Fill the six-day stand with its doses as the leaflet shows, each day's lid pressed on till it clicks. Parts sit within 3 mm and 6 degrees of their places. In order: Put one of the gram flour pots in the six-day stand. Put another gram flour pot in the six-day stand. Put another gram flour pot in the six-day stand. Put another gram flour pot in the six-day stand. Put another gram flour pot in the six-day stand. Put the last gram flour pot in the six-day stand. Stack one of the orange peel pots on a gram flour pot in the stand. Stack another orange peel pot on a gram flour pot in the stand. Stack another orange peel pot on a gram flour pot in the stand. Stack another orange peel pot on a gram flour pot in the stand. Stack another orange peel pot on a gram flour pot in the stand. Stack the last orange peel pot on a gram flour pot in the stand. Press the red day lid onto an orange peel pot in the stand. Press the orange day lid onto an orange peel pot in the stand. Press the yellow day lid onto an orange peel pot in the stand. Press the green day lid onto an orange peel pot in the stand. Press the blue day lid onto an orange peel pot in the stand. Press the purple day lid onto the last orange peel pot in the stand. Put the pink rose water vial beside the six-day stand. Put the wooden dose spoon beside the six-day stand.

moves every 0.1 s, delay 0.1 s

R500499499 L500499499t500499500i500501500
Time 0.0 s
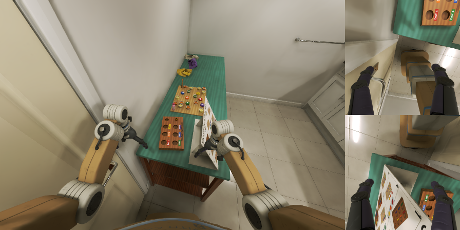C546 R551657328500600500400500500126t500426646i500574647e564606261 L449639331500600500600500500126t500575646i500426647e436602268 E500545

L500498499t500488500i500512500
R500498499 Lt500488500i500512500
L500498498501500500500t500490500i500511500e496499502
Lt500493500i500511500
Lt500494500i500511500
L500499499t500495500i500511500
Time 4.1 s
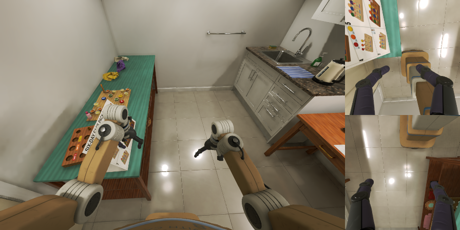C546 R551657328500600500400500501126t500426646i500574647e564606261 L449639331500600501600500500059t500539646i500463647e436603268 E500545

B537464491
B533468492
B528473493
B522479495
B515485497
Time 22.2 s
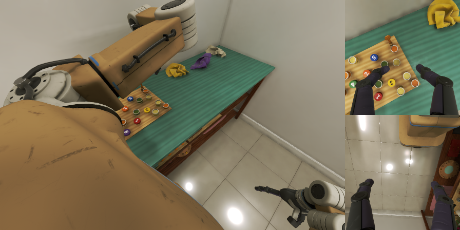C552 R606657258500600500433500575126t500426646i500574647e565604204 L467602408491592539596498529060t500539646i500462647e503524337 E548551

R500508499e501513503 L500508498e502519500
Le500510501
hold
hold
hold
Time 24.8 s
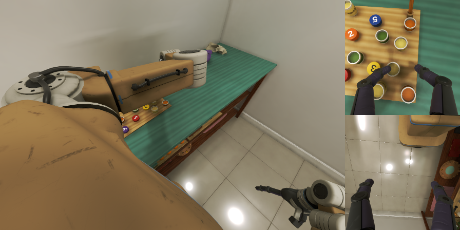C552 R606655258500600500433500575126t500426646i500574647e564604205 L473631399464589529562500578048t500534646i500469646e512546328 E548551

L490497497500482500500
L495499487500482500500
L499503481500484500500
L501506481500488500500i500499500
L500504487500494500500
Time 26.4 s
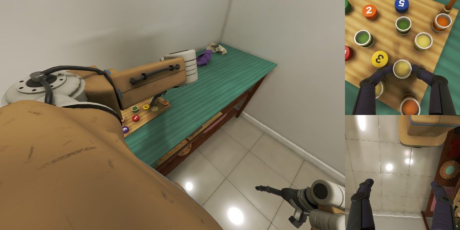C552 R606655258500600500433500575126t500426646i500574647e564604205 L470640393456589515532500595038t500527646i500473646e506549334 E548551

Lt500496498i500507498
Lt500492497i500513496
L500496499t500490497i500515496
L499483499
L497469497
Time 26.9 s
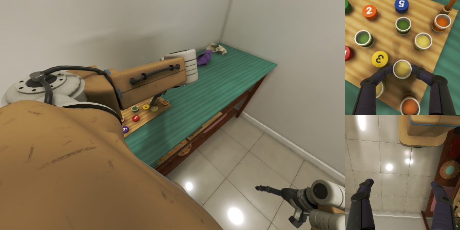C552 R606655258500600500433500575126t500426646i500574647e564604205 L470640393456589515532500595035t500526646i500474646e506549333 E548551

L485466489500499500500
L470471481500498500500e507482493
L460480475500497500500
L455488472500497501500
L452493471500497501500
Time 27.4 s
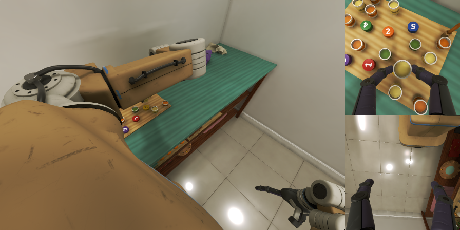C552 R606656258500600500433500575126t500426646i500574647e564604205 L457627385456589514529499596035t500526646i500474646e510541330 E548551

L453494472500497500500
L453494472500497500500
L453495472499497501500
L453494472499497501500
L452494472500497501500e478502520
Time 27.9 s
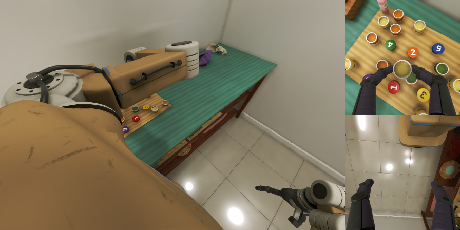C552 R606656258500600500433500575126t500426646i500574647e565604205 L431624371455589512525500597035t500526646i500474646e507544334 E548551

L453495473500497500500e474503522
L452495472500497500500e470504523
L452495472500497501500
L452496472500497501500
L453496473500497500500
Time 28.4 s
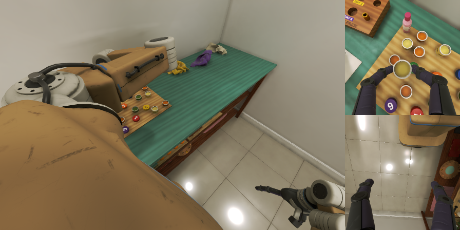C552 R606655258500600500433500575126t500426646i500574647e565604205 L406622356454588509519500598035t500526646i500474646e492545346 E548551

L452496473500497500500
L453496473500497500500
L453497473500497500500
L452497474500497500500
L451498474500497500500
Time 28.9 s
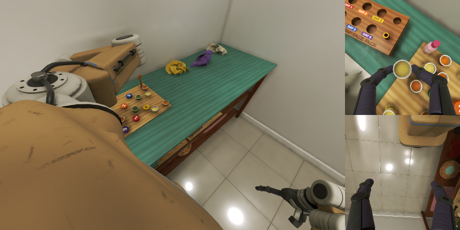C552 R606655258500600500433500575126t500426646i500574647e565604205 L380622343454589506514500599035t500526646i500474646e464547355 E548551

L451498473500497501500
L452499474500497501500
L453499475501497500500
L453499475501497500500
L452500475
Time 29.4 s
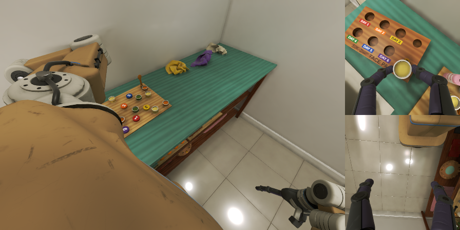C552 R606655258500600500433500575126t500426646i500574647e565604205 L354622330454589504508500600035t500526646i500474646e434547353 E548551

L451501474500498501500
L451501474500497501500
L451501475500497501500
L452501476500497501500
L452502476500497500500
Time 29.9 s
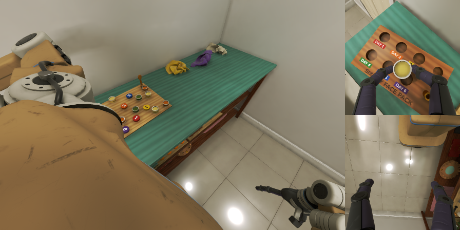C552 R607655258500600500433500575126t500426646i500574647e566604205 L328623317454589502504500600035t500526646i500474646e408542340 E548551

L451502477501497500500
L452503477501497501500
L460507480500498501500
L472510485500499501500
R500499499 L486506492
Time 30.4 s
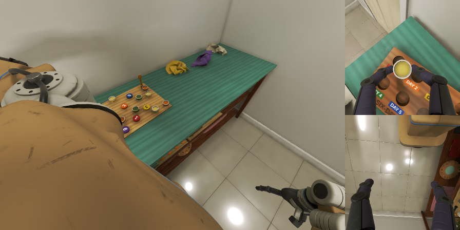C552 R607655258500600500433500575126t500426646i500574647e566604206 L304627306454589499499500600035t500526646i500474646e388540313 E548551

L496502498
L500499501
hold
hold
hold
hold
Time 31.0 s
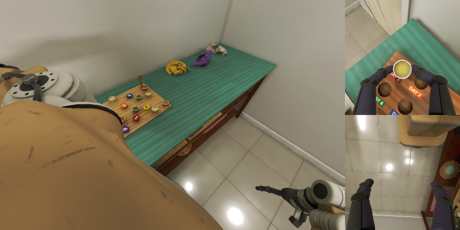C552 R607655258500600500433500575126t500426646i500574647e566604205 L302628305453588500499500600035t500526646i500474646e386543306 E548551

L502499500
L503499500
L502499500
hold
hold
hold
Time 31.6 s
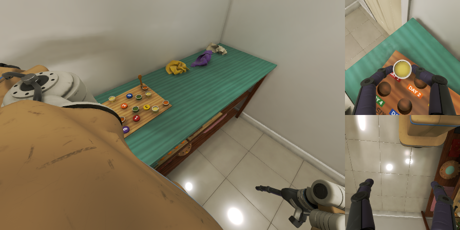C552 R607655258500600500433500575126t500426646i500574647e566604205 L302628305453588500499500600035t500526646i500474646e386543307 E548551

L498506496
L496513494
L497515495
L499514498
L500513499
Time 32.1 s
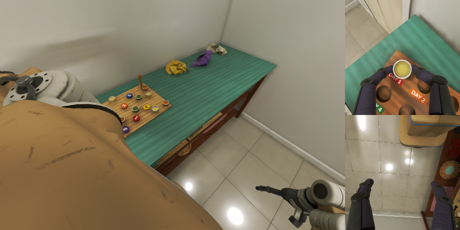C552 R607655258500600500433500575126t500426646i500574647e566604206 L301634304454589500499500600035t500526646i500474646e385548303 E548551

L501511499
L501506499
L501501499
hold
hold
L500499499
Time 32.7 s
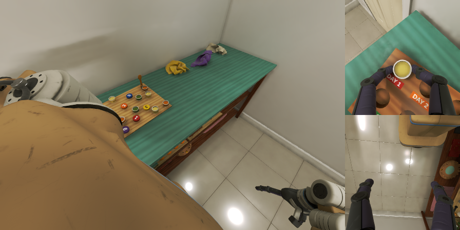C552 R607655258500600500433500575126t500426646i500574647e566604206 L300638304453588500499500600034t500526645i500475646e385553300 E548551

hold
hold
hold
L501498499
hold
hold
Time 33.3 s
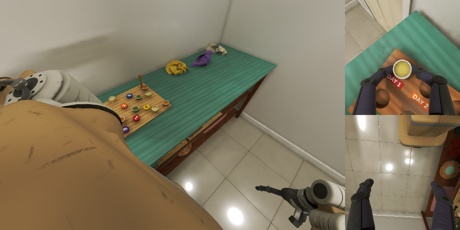C552 R607655258500600500433500575126t500426646i500574647e566604206 L300637304453588500499500600035t500526646i500474646e385553299 E548551

hold
hold
L501500499500499500500t500495499i500507498
L502500499500497500500t500499500i500501500
L502500499500497500500t500502500i500498500
L501499499500497500500t500504500i500496500
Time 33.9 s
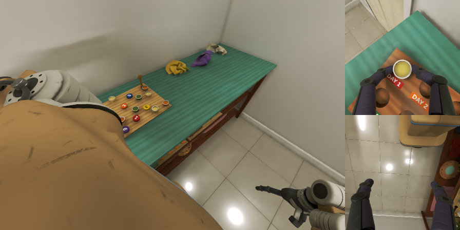C552 R607655258500600500433500575126t500426646i500574647e566604206 L301637304453588498496500600036t500526646i500473646e385552300 E548551

L501498500500497499500t500511500i500489500
L501494500t500513500i500487500
L502484499501501500500t500509500i500491500
L506474502501504500500t500503500i500497500
L519472513500499499500
